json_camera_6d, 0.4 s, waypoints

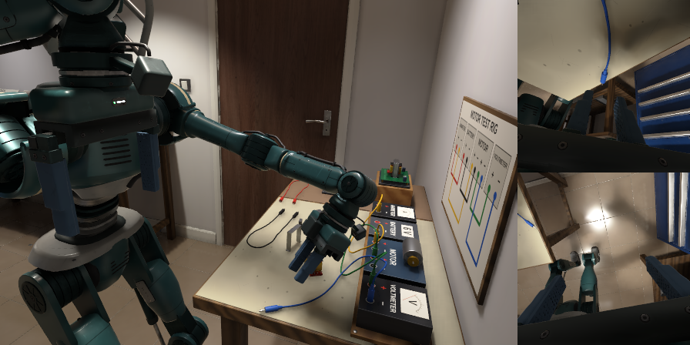R -160 29 354, -1 95 32, -36 30 -88, 110. L 82 204 666, -55 83 14, 20 29 -93, 30. Base. Camera 500, 1 -95 -32
{"right": {"position": [-0.160, 0.029, 0.354], "rotation": [0.933, 0.125, -0.337, -0.359, 0.298, -0.884], "gripper": 0.110}, "left": {"position": [0.082, 0.204, 0.666], "rotation": [0.811, 0.483, 0.329, 0.205, 0.294, -0.934], "gripper": 0.030}, "base": [0.000, 0.000, 0.000]}

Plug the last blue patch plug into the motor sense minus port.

{"right": {"position": [-0.160, 0.029, 0.354], "rotation": [0.933, 0.125, -0.337, -0.359, 0.298, -0.884], "gripper": 0.110}, "left": {"position": [0.078, 0.225, 0.673], "rotation": [0.755, 0.530, 0.387, 0.246, 0.318, -0.916], "gripper": 0.030}, "base": [0.000, 0.000, 0.000]}
